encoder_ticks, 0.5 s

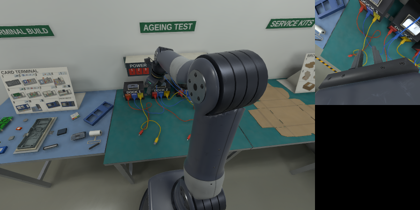R joints -9 23 79 16 64 -49, 542 130 220, 21 28 -94, 80 -60 0, 29. Torso joints 429. Base. Head -6 47. Camera 20 145 654, 68 -7 -73, -10 -99 0
1948,2315,2944,2226,2772,1487,29,429,0,0,2048,1980,2583

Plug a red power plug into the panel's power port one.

1918,2294,3032,2290,2828,1099,29,429,0,0,2048,1980,2582
